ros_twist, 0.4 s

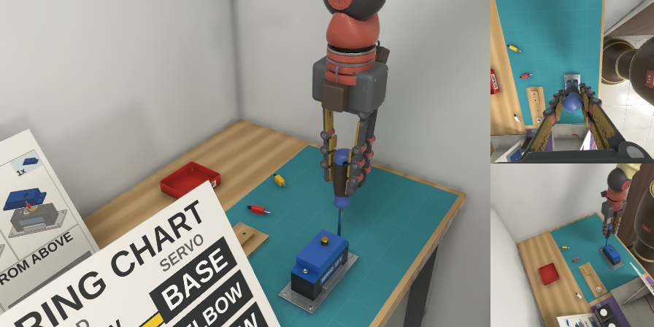R 482 -28 175, 0 0 -100, -100 8 0, 32. Camera 238 565 613, 49 -68 -55, -83 -56 -5

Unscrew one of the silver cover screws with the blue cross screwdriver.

twist: {linear: {x: -0.004, y: -0.010, z: 0.039}, angular: {x: -0.01, y: 0.01, z: -0.88}}
gripper: {position: 0.022}
